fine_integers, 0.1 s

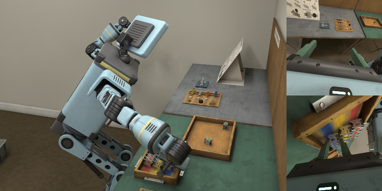R 383 -620 45, -9 70 -70, -89 27 38, 35. L 253 513 302, 72 -41 -56, -50 -86 -1, 110. Base. Camera 307 -1694 791, -3 92 -38, 100 3 -1
38255,-62019,4472,-14104,22205,9889,3491,25325,51304,30163,24965,-6867,13261,11000,0,0,0

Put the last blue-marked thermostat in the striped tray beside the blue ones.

38254,-62019,4471,-14103,22202,9896,4491,25332,51303,30167,24964,-6865,13264,11000,-10,-1,1
